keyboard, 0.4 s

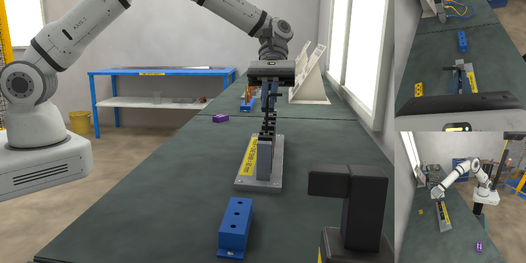R 159 159 770, -21 70 -69, -96 1 29, 6. Base. Camera 323, -1 27 96, 100 2 0

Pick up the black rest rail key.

> f2 z15
